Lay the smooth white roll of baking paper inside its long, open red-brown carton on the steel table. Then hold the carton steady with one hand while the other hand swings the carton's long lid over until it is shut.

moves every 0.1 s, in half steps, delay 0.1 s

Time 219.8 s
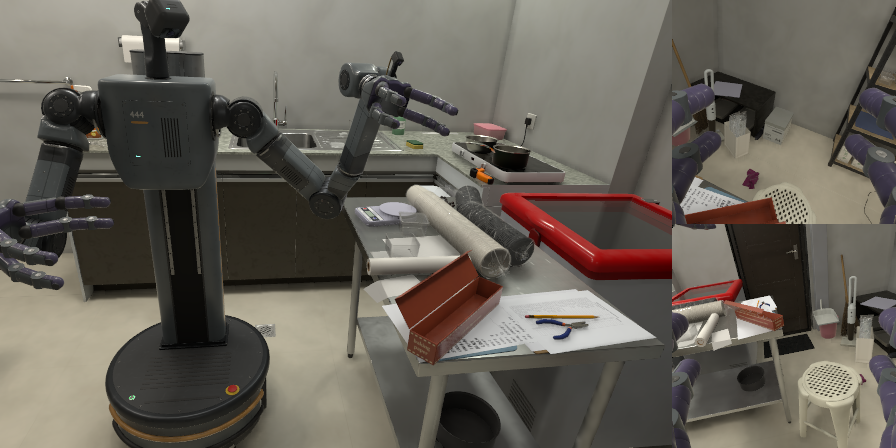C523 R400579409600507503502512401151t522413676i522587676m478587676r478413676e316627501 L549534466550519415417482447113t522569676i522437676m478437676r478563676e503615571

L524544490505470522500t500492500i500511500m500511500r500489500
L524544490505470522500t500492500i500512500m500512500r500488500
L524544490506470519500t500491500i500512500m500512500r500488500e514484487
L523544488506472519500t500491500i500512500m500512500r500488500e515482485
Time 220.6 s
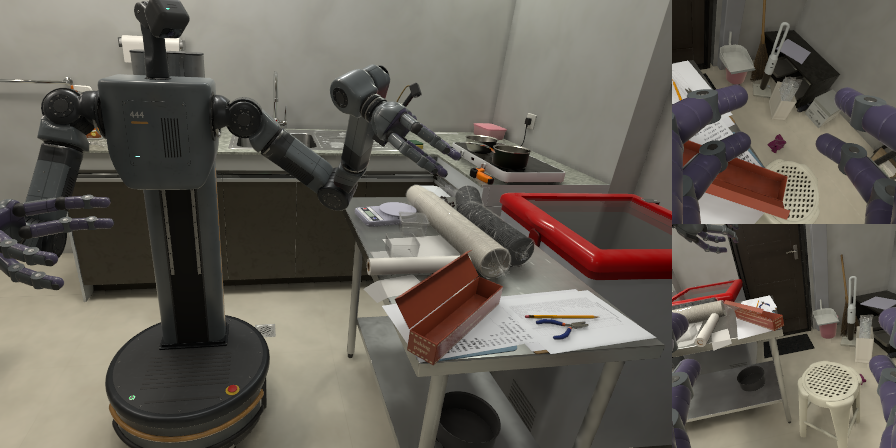C523 R400579409600507503502512401151t522413676i522587676m478587676r478413676e316627501 L561554462572544446457467416063t522547676i522464676m478464676r478536676e512603570

L525544487506472519500t500488500i500506500m500506500r500494500e540432507
L526546489506472519500t500488500i500506500m500506500r500494500e538430503
L526544489505472522500t500487500r500496500e537422499
L525542487505472522500t500496499i500508498m500508498r500492498e530426489
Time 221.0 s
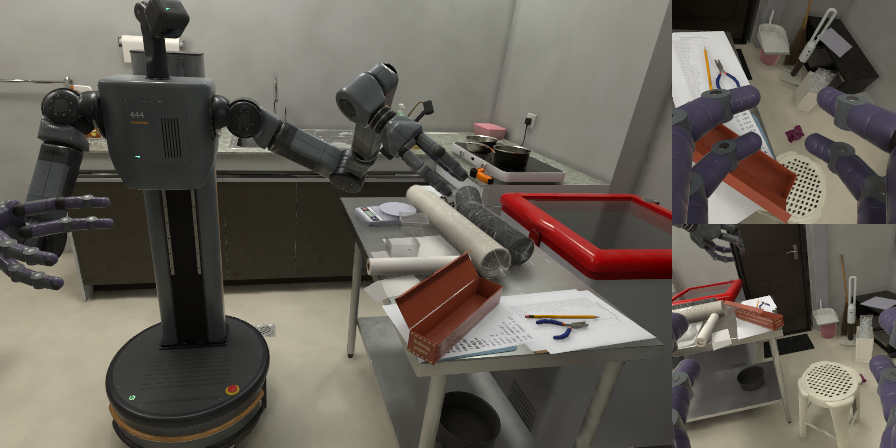C523 R400579409600507503502512401151t522413676i522587676m478587676r478413676e316627501 L566564460574555462478466408042t522533676i522472676m478472676r478528676e519592571

L526542489505472522500t500486495i500523492m500523492r500477492
L528544488505472522500t500495498i500506498m500506498r500494498
L527542486504474520500t500487497i500513496m500513496r500487496e511460465
L528542488506474519500t500504502i500487504m500487504r500513504e505474456
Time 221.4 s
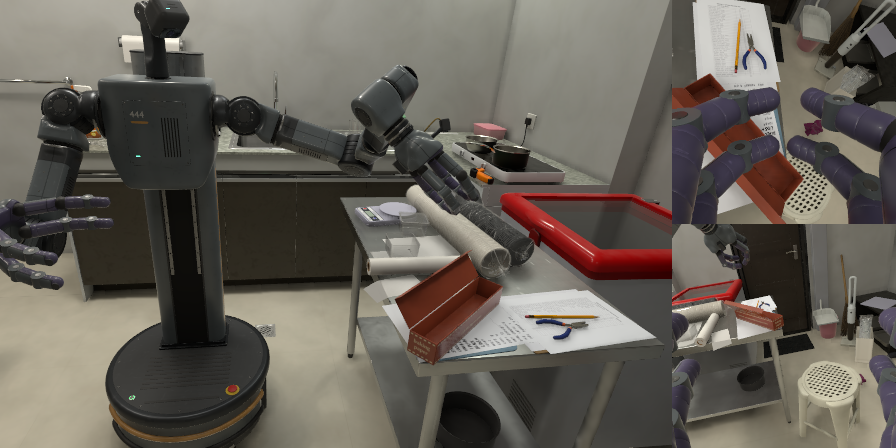C523 R400579409600507503502512401151t522413676i522587676m478587676r478413676e316627501 L572575457570570483507469405016t522521673i522486672m478486672r478514672e524576565

L526542491506474519500t500505503e498494451
L526542489504474520500t500507503e493502444
L527544486504472520500e491502443
L529544485504472520500e490496441
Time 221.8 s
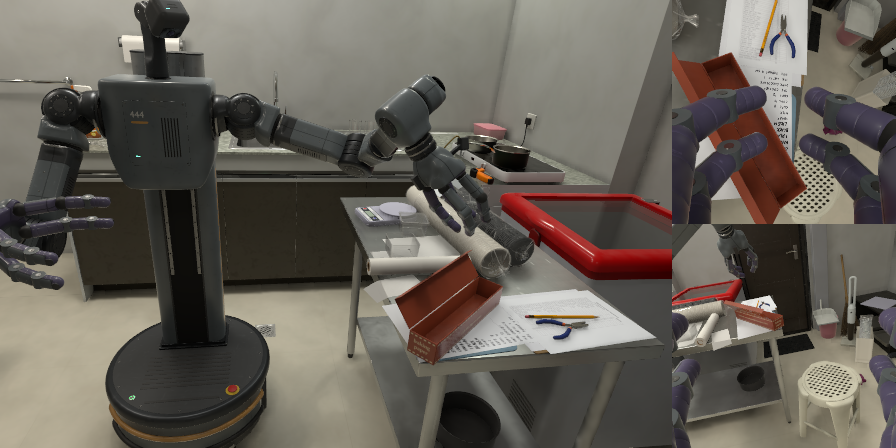C523 R400579409600507503502512401151t522413676i522587676m478587676r478413676e316627501 L577583456561579498529475407031t522526676i522475675m478475675r478524675e524575556

L529544487504472520500e488494442
L528544488504472518500e487490440
L528546488505472517500e485482441
L528550488506474519500e484472439
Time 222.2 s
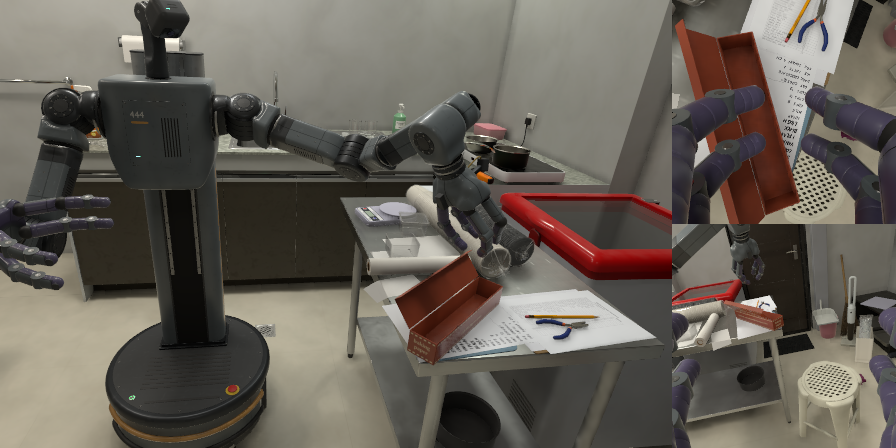C523 R400579409600507503502512401151t522413676i522587676m478587676r478413676e316627501 L583594454547587513551485416032t522526676i522475675m478475675r478525675e521574542

L524556490504474518500e485470445
L517570493503474516500e484476453
L510568498504478514500e484478459
L504552498502486510500e489482474
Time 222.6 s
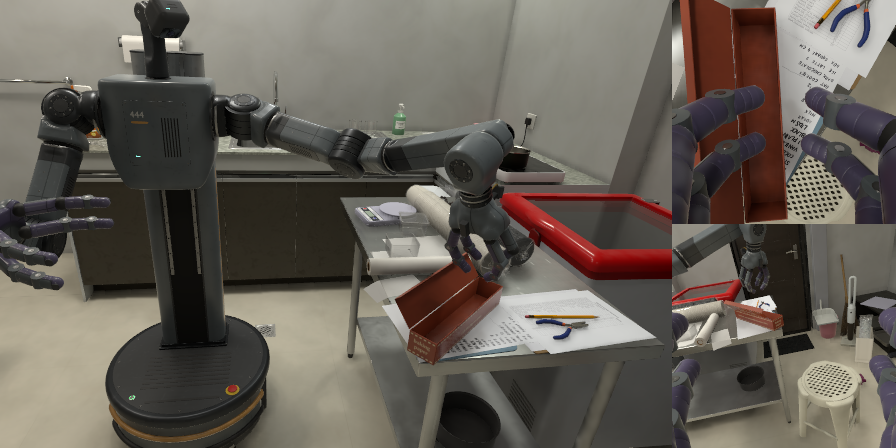C523 R400579409600507503502512401151t522413676i522587676m478587676r478413676e316627501 L587609453529592526570498429032t522526676i522475675m478475675r478525675e516566527

L500530500500492504500e496490486
L500512500
L500502500
hold
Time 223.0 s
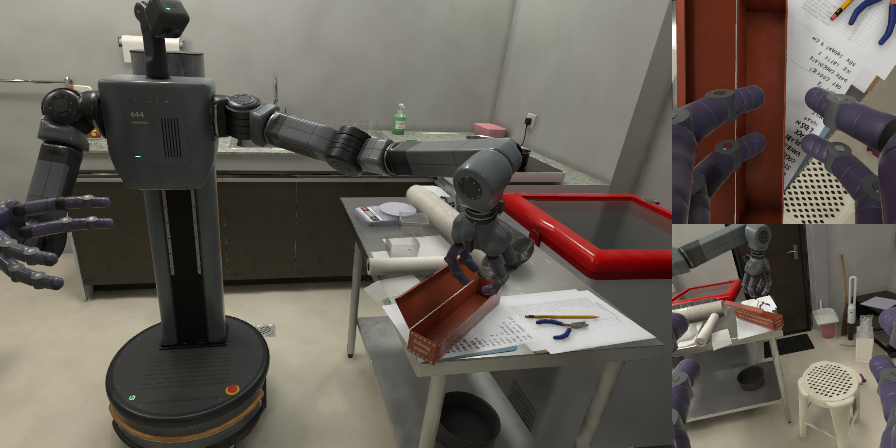C523 R400579409600507503502512401151t522413676i522587676m478587676r478413676e316627501 L587613452526593527573500431032t522526676i522475675m478475675r478525675e515565525

hold
L500508500
L500520500
L500538500e502500506
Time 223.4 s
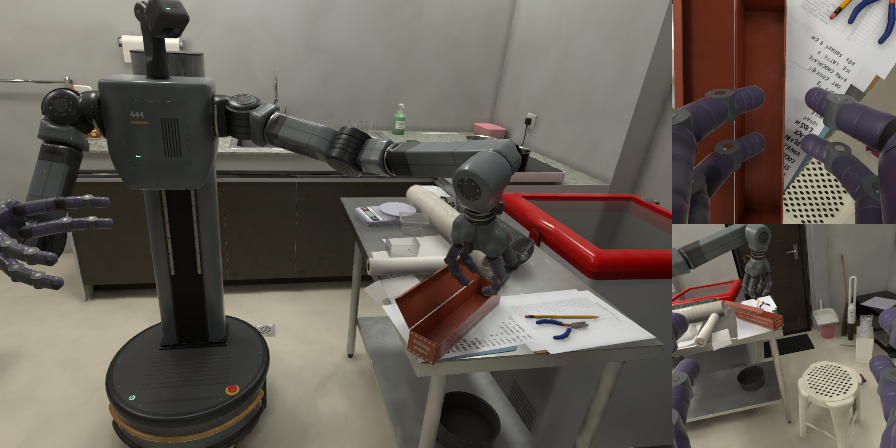C523 R400579409600507503502512401151t522413676i522587676m478587676r478413676e316627501 L587615452526593527573500431032t522526676i522475675m478475675r478525675e515566525

L500552500e503500503
L501558502e503502501
L500560500e500506500
L500554500e498512501
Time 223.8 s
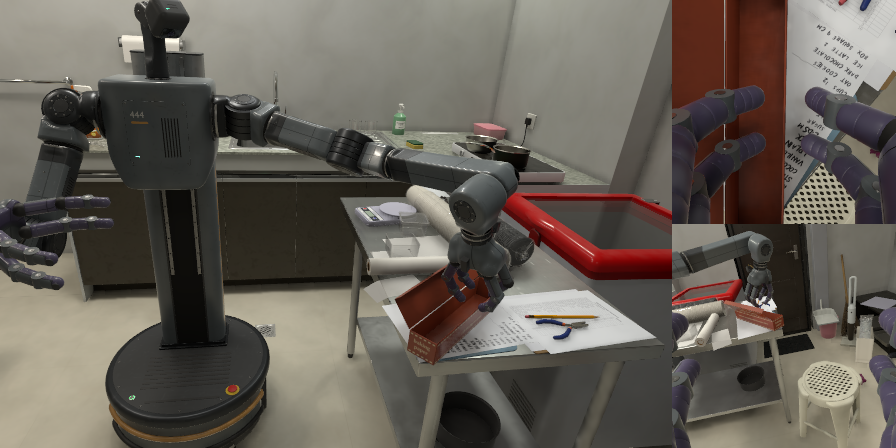C523 R400579409600507503502512401151t522413676i522587676m478587676r478413676e316627501 L587626452526592528573500431032t522526676i522475675m478475675r478525675e516566526

L500546500e497516497
L500542500
L500538500
L500528500
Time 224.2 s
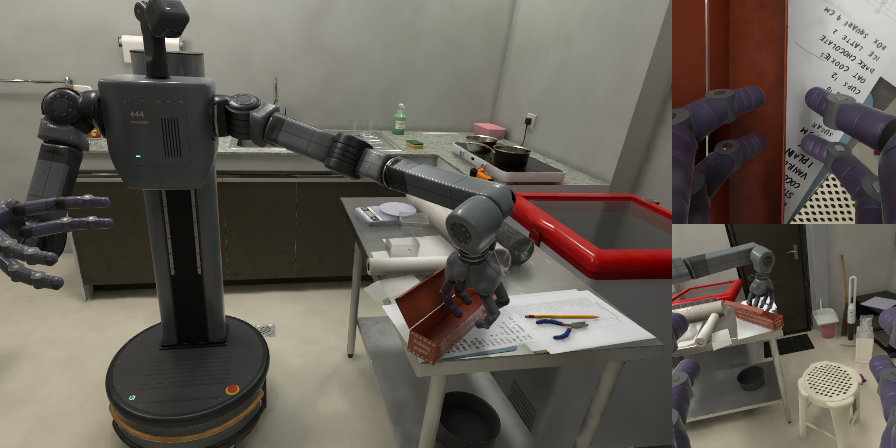C523 R400579409600507503502512401151t522413676i522587676m478587676r478413676e316627501 L587636452526593527573500431032t522526676i522475675m478475675r478525675e515569525

L498516501
L498506501
hold
hold
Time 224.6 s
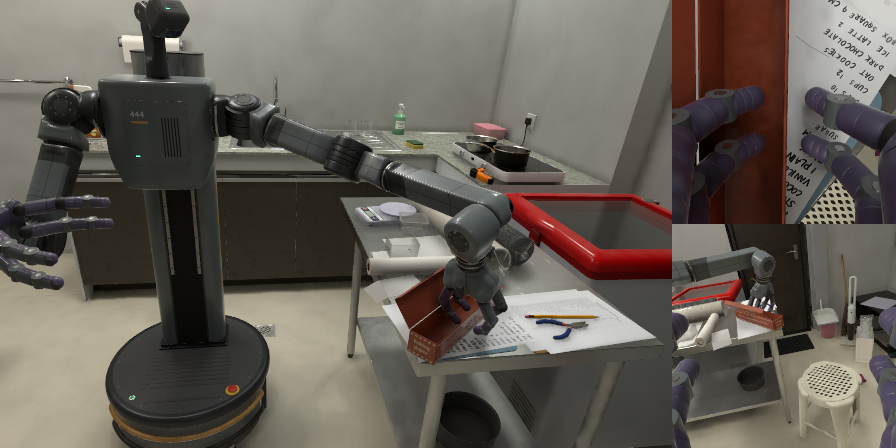C523 R400579409600507503502512401151t522413676i522587676m478587676r478413676e316627501 L587640452526593527573500431032t522526676i522475675m478475675r478525675e514570525

hold
Lt500494500i500504501m500504501r500496501
hold
Lt500494500i500504500m500504500r500496500
Lt500494500i500506500m500506500r500494500
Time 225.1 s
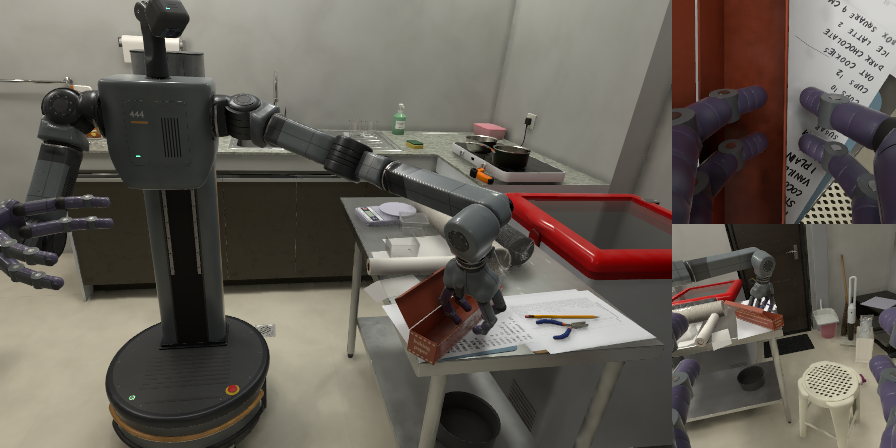C523 R400579409600507503502512401151t522413676i522587676m478587676r478413676e316627501 L587640452526593527573500431024t522521676i522478676m478478676r478522676e514570525

Lt500495500i500506500m500506500r500494500
Lt500495500
Lt500495500i500506500m500506500r500494500
Lt500495500i500506500m500506500r500494500
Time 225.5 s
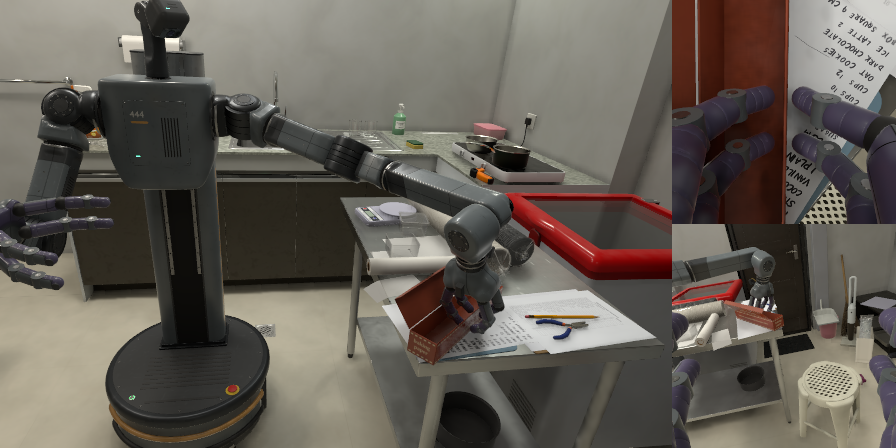C523 R400579409600507503502512401151t522413676i522587676m478587676r478413676e316627501 L587640452526593527573500431012t522514676i522483676m478483676r478517676e514570525

Lt500495500i500506500m500506500r500494500
Lt500495500i500506500m500506500r500494500
Lt500495500i500506500m500506500r500494500
Lt500497499i500505498m500505498r500495498
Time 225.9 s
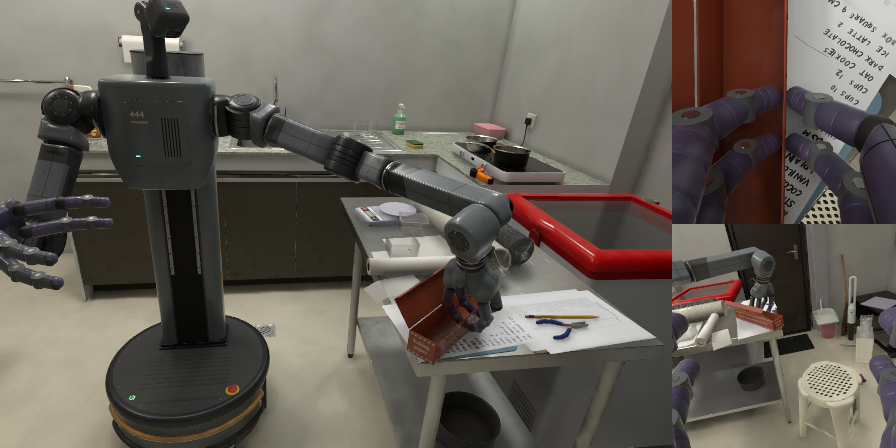C523 R400579409600507503502512401151t522413676i522587676m478587676r478413676e316627501 L587640452526593527573500431001t522509677i522489677m478489677r478510677e514570525

L500500500t500492495i500513493m500513493r500488493
Lt500486492i500520489m500520489r500481489
Lt500486492i500521489m500520489r500480489
Li500520490m500519490r500481490
hold
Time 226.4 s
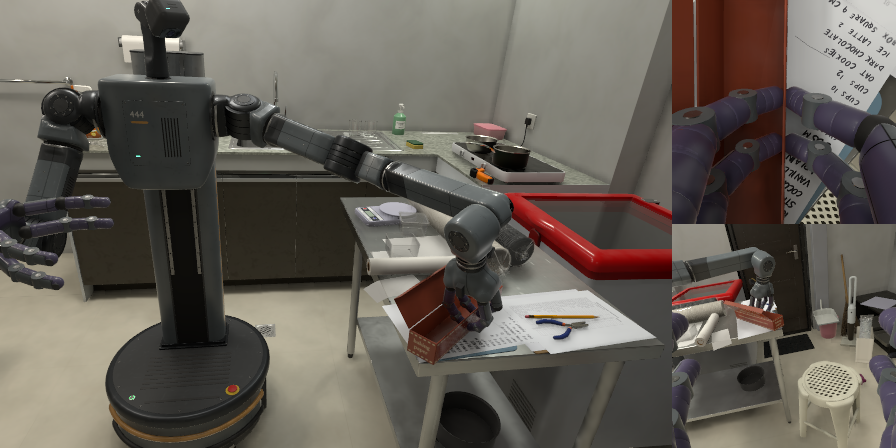C523 R400579409600507503502512401151t522413676i522587676m478587676r478413676e316627501 L588640452526593527573500431000t522508675i522491676m478492675r478508675e514570525

Lt500487494r500481491
hold
L500496500
L500492500
L498486501500502500500
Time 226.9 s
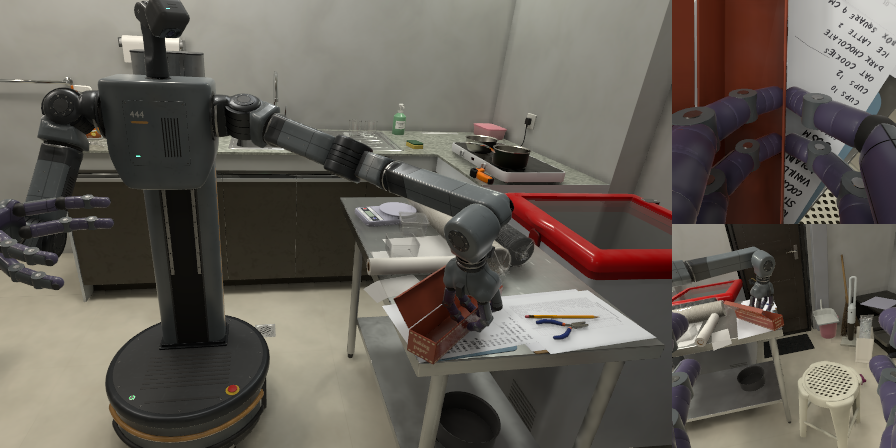C523 R400579409600507503502512401151t522413676i522587676m478587676r478413676e316627501 L588639452526593527573500431000t522508675i522491676m478492675r478508675e514570525

L494480501500506500500
L486482504500512500500
L479490507501518502500
L475496507501524502500
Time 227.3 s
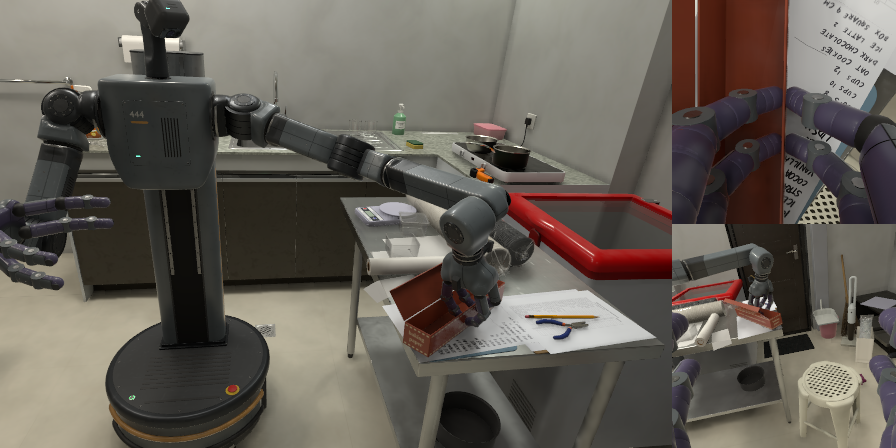C523 R400579409600507503502512401151t522413676i522587676m478587676r478413676e316627501 L585636453528593525566500425000t522508675i522491676m478492675r478508675e518571531

L474498505500524500500
L474500505500524500500
L474500505501524502500
L475500507501524502500
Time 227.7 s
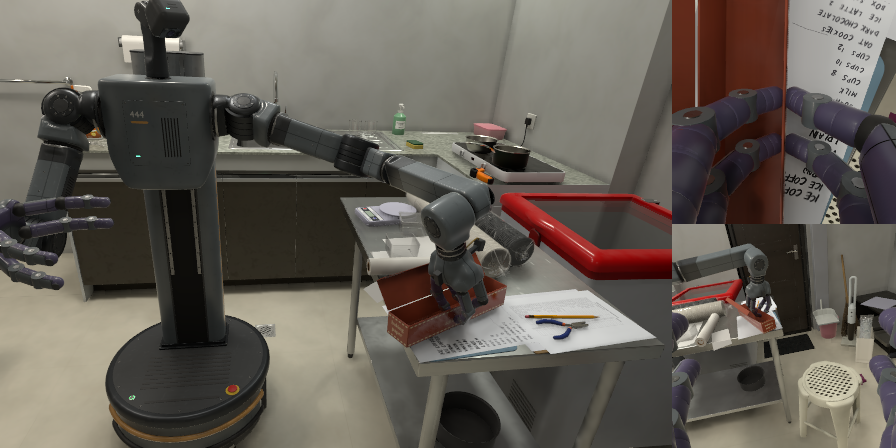C523 R400579409600507503502512401151t522413676i522587676m478587676r478413676e316627501 L580636453533592520553499415000t522508675i522491676m478492675r478508675e521571539

L475500507501524502500
L480498504501520502500
L486498504501512502500
L492500501499506503500
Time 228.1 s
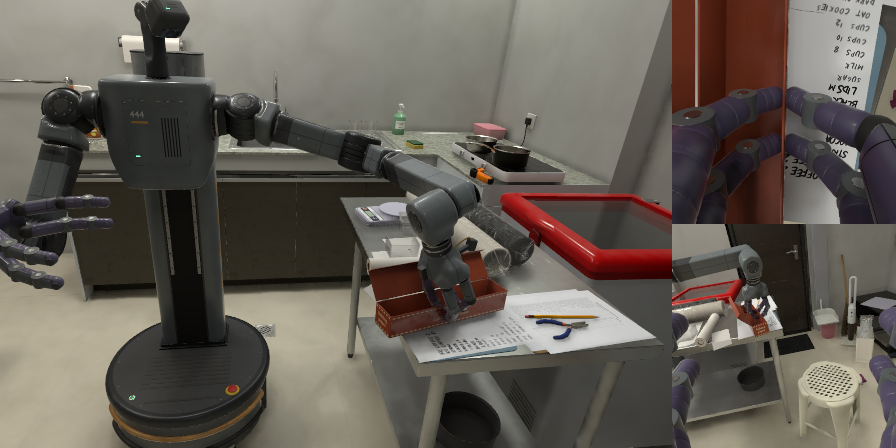C523 R400579409600507503502512401151t522413676i522587676m478587676r478413676e316627501 L575636454535593514538500407000t522508675i522491676m478492675r478508675e523570547

hold
hold
hold
L499502498502500499500
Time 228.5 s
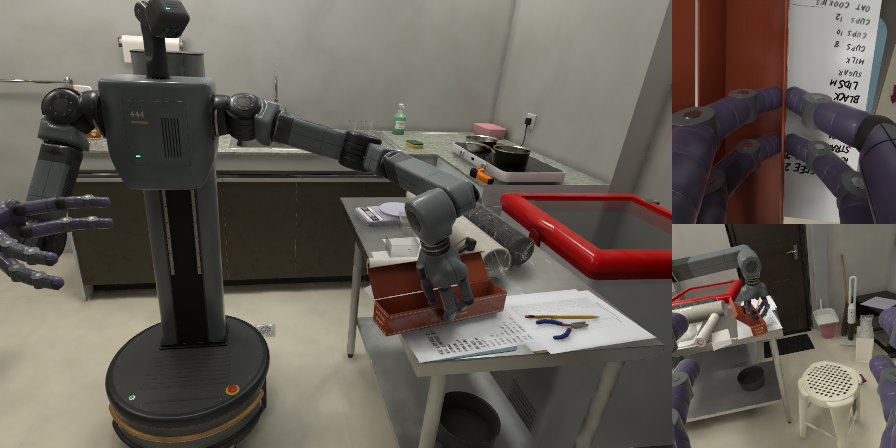C523 R400579409600507503502512401151t522413676i522587676m478587676r478413676e316627501 L575636455534593514537500407000t522508675i522491676m478492675r478508675e523570548

L499506498
L499512498504500500500
L500514500506498499500
L497512499
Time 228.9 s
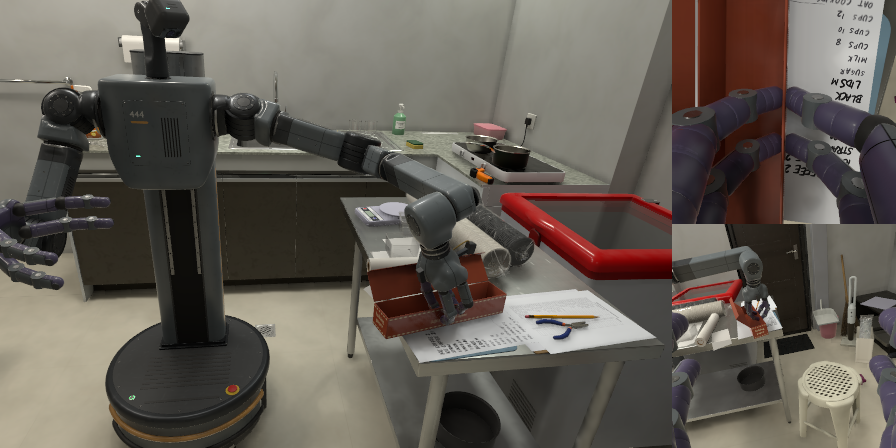C523 R400579409600507503502512401151t522413676i522587676m478587676r478413676e316627501 L575638454534593516537502407000t522508675i522491676m478492675r478508675e523571546

L497508499504500498500
hold
hold
hold
hold
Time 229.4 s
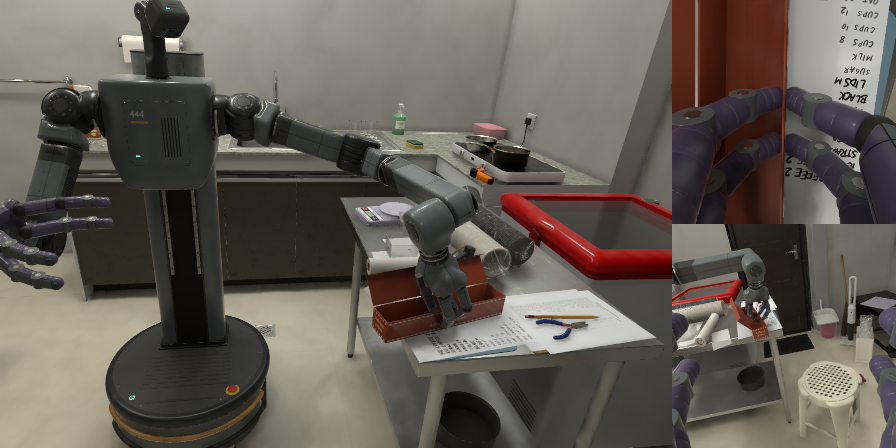C523 R400579409600507503502512401151t522413676i522587676m478587676r478413676e316627501 L575640454535592518538504407000t522508675i522491676m478492675r478508675e522572544

R508502503t500502501i500497501m500497501r500503501 L500500500t500493497i500510495m500510496r500491496
R521504508t500506502i500491503m500491503r500509503 Lt500499500i500501500m500501500r500499500
R544508516498500501500t500502501i500497501m500497501r500503501 Lt500502500i500499500m500499500r500501500
R562512521497498503500t500504501i500493502m500493502r500507502 Lt500503500i500498500m500497500r500503500
R577516527497498503500t500497498i500505498m500505498r500495498 Lt500504499i500497499m500497499r500503499
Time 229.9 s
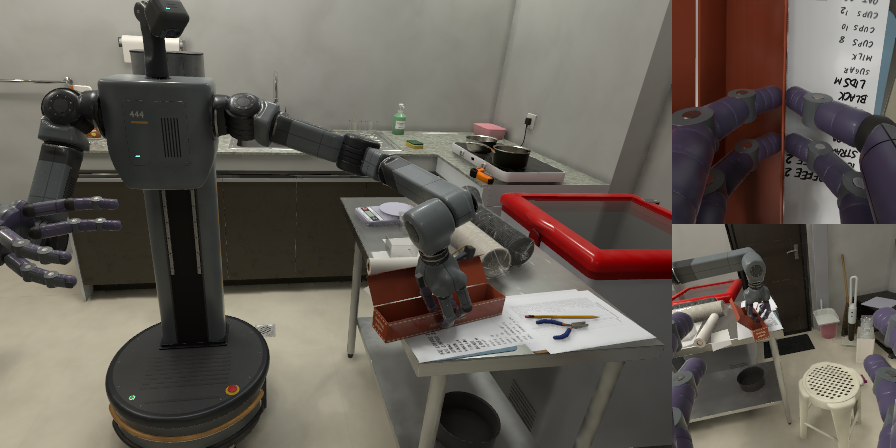C523 R405580411600507503502512401146t522417677i522582678m478582678r478418678e318627502 L575640454535592518537504407000t522509676i522490676m478490676r478510676e522572544

R587516530 L500498500t500508500i500492500m500492500r500508500
R590518531497500503500 L500488500t500516500i500484500m500484500r500516500
R590518531495498504500t500499500 L500472500t500522501i500478501m500477501r500523501
R591518533 L500448500t500526500i500474500m500473500r500527500
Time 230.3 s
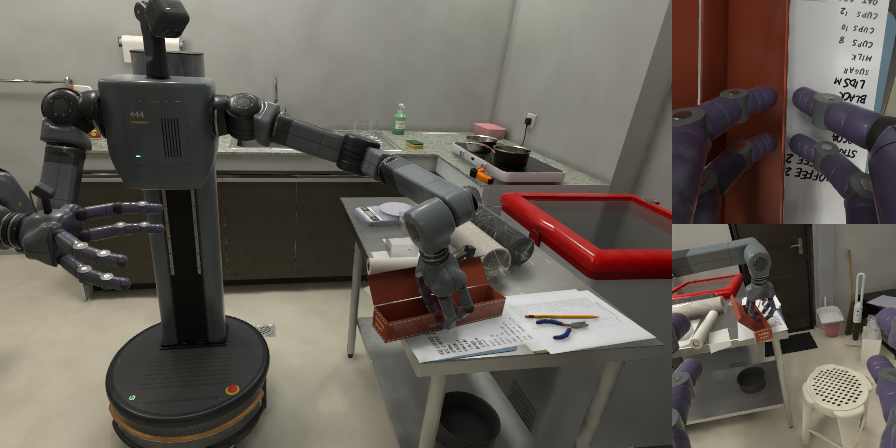C523 R423583417599510504503510401151t522414676i522586676m478586676r478414676e324629504 L575639454535592518537504407017t522518676i522482676m478483676r478517675e522572544

R591518533497500503500 L498428501t500526500i500472500m500472500r500528500
R590518531497500503500e541502508 L499416503t500525500i500473500m500473500r500527500
R590516531497498503500e543500508 L499412503
R591518533497498503500 L502410504
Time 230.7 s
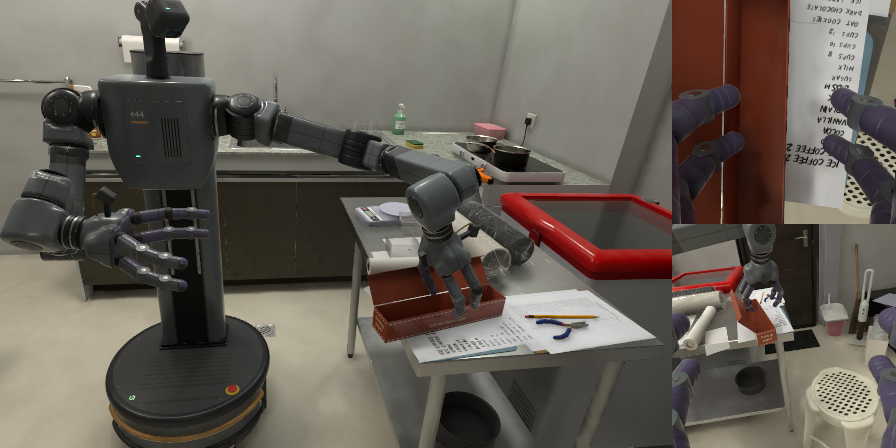C523 R443588424599512505504508400151t522414676i522586676m478586676r478414676e332629505 L575625454535592518537504407081t522551676i522451676m478450676r478550676e523568545

R590518531497500503500 L503410512
R590518531496500502500 L510418537500504500500
R591518533496500502500 L515432565501506497500
R591518533497500503500 L522456591501508497500
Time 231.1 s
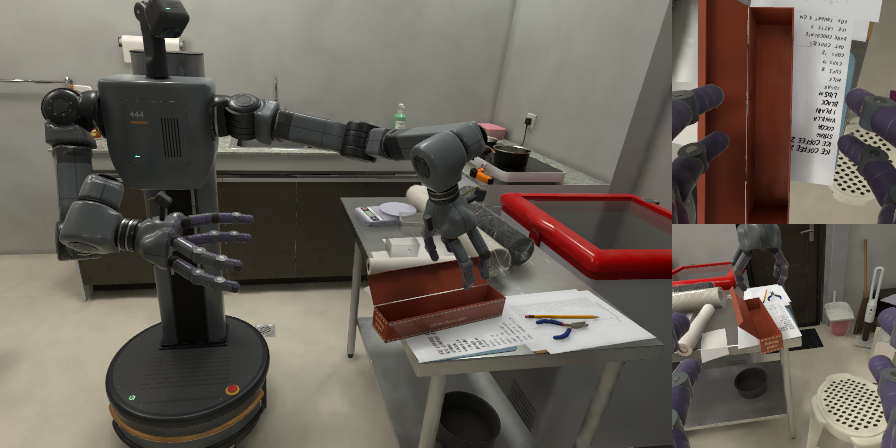C523 R466592431599514507506505400151t522414676i522586676m478586676r478414676e343628506 L576604460536592517535503407099t522559676i522441676m478441676r478559676e526561552

R591518533497500503500 L526476604500508496500
R590518531497500503500 L527486608498510496500
R590516531497500503500e528480484 L527488608499510498500
R590518531497500503500e522476475 L527486608499510498500
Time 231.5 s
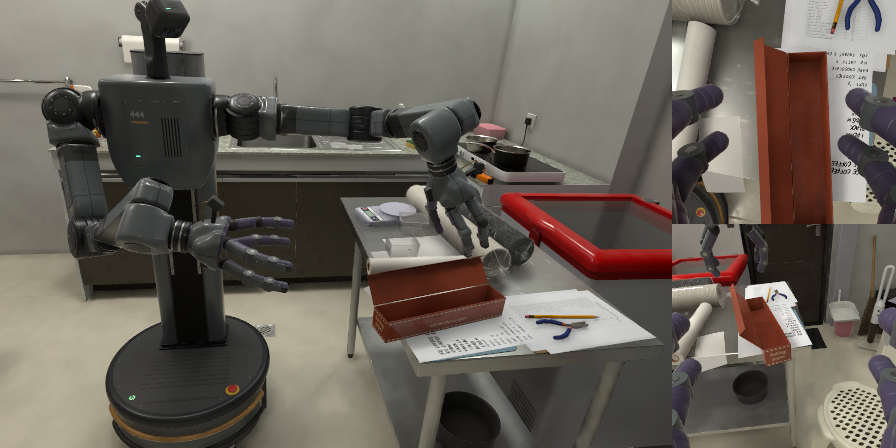C523 R486596439598517507507503400151t522414676i522586676m478586676r478414676e351624505 L582598482541590513529501404099t522559676i522441676m478441676r478559676e527550578

R589520529497500503500e520472472 L526486609501510497500
R590518531497500503500e522466466 L526486609501508497500
R587520530497500503500e525462467 L527488608499508498500
R579524520498500501500e525460467 L528488604499510498500
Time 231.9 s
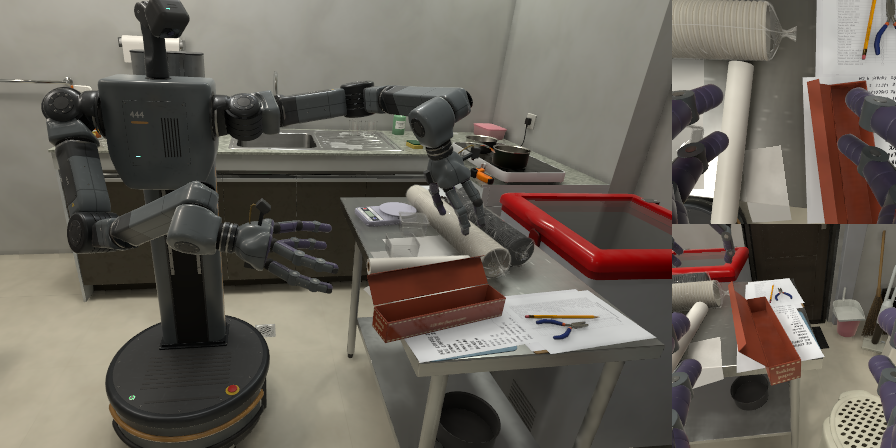C523 R506600445598520508508501400151t522414676i522586676m478586676r478414676e357617498 L588595505545589511522501402099t522559676i522441676m478441676r478559676e519536600

R566526511498500501500e521458469 L524488594499508498500
R544522505e516466476 L515492570500506500500
R524514500e509480485 L509494542500504500500
R509508496e503492492 L504498520
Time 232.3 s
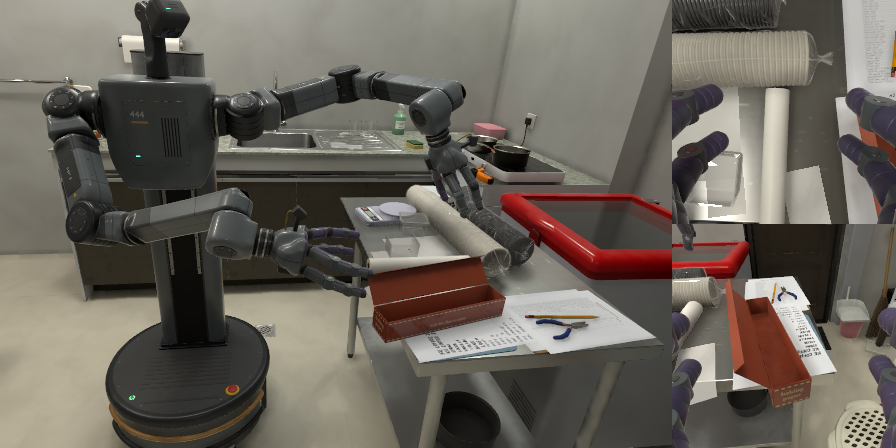C523 R519605448597521508508500400151t522414676i522586676m478586676r478414676e361610493 L592593523546588507516500401099t522559676i522441676m478440676r478559676e512531612

hold
hold
hold
R500500500
R500508500e500506500 L500506500e502510499
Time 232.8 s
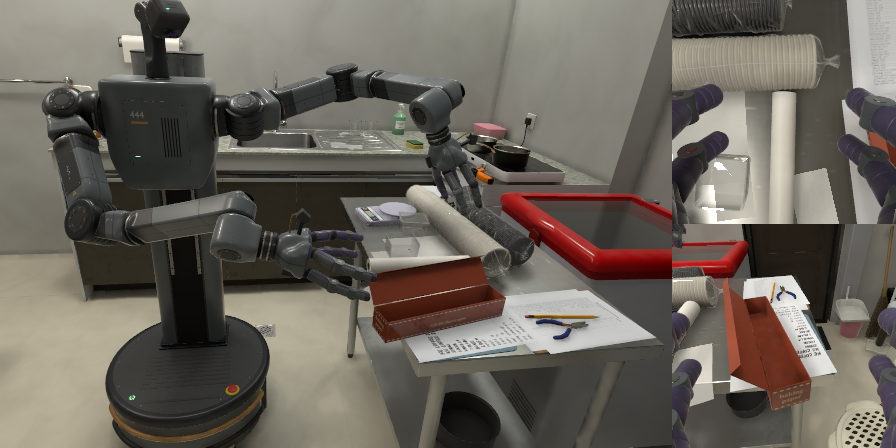C523 R520606448597521508508500400151t522414676i522586676m478586676r478414676e361609492 L593593525546588507515500401099t522559676i522441676m478440676r478559676e511531613

R500520500e500520500 L499520498e502524499
R499534498e500536500 L499534498e500536500
R500544500e501544502 L500544500e500544500
R500554500e499546503 L500552500e500544500
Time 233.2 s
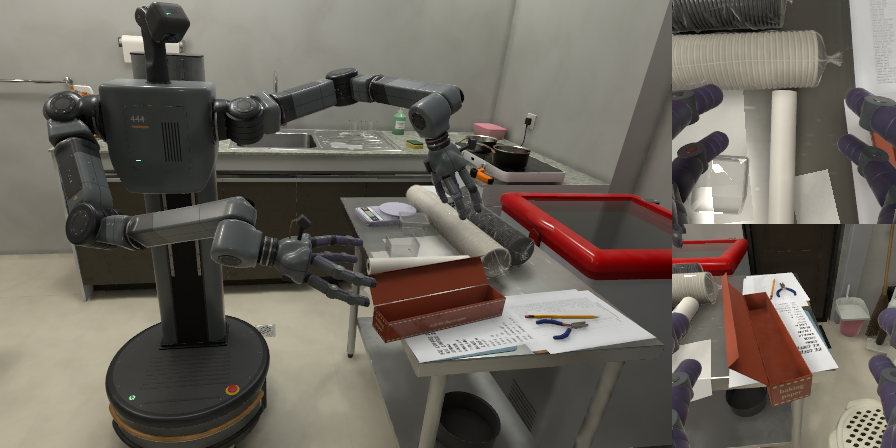C523 R520610448597521508508500400151t522414676i522586676m478586676r478414676e361613492 L593598525546588507515500401099t522559676i522441676m478440676r478559676e511535613

R498552501e499544503 L498552501e500542500
R498542501e500542500 L498542501e500540500
R500538500e500540500 L500538500e500540500
R500540500e500540500 L500538500e500540500
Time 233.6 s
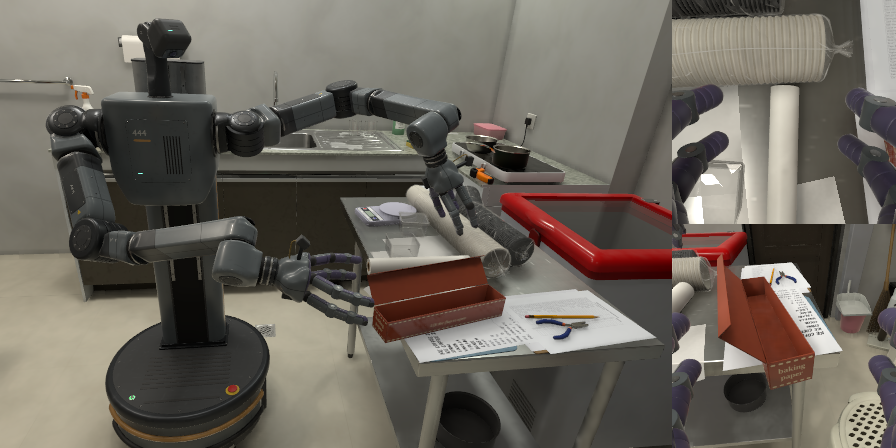C523 R520621448597521508508500400151t522414676i522586676m478586676r478414676e361623493 L593609525546588507515500401099t522559676i522441676m478440676r478559676e511544613

R500538500e500540500 L500538500e500540500
R498538501e500542500 L500540500e500542500
R498540501e500542500 L498542501e500542500
R499540498e500540500 L498538501e500542500
